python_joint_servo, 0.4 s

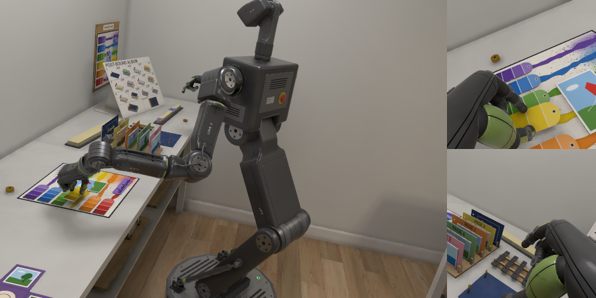R joints 20 30 -5 114 82 -75 -12, 438 -118 225, -1 58 -82, 64 63 44, 50, tips 15 2 124, 15 91 125, 6 44 74, -10 40 66, -21 39 60. L joints -26 34 65 83 72 -73 -21, 224 640 47, 19 -30 -93, -87 -49 -2, 11, tips 15 -29 125, 16 -64 126, 7 -45 63, -10 -43 56, -22 -41 51. Torso joints 458. Base. Camera -827 1377 727, 53 -77 -36, -78 -61 16
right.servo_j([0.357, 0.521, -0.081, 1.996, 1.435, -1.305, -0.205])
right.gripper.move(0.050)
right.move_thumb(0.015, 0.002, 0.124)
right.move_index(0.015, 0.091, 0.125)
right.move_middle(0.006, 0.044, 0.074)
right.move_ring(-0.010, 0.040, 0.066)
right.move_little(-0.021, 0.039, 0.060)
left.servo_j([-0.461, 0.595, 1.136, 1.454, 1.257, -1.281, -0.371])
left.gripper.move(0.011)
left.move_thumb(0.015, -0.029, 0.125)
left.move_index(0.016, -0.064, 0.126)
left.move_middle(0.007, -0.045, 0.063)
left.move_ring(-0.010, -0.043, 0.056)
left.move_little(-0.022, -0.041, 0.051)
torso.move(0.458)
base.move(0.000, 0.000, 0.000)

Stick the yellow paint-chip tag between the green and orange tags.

right.servo_j([0.358, 0.521, -0.082, 1.996, 1.433, -1.305, -0.204])
right.move_thumb(0.015, 0.003, 0.125)
right.move_index(0.015, 0.092, 0.126)
right.move_middle(0.006, 0.044, 0.073)
right.move_ring(-0.010, 0.041, 0.066)
left.servo_j([-0.459, 0.593, 1.134, 1.452, 1.255, -1.279, -0.372])
left.gripper.move(0.000)
left.move_thumb(0.016, -0.039, 0.122)
left.move_index(0.016, -0.055, 0.123)
left.move_middle(0.007, -0.045, 0.064)
left.move_ring(-0.010, -0.042, 0.056)
left.move_little(-0.021, -0.041, 0.051)
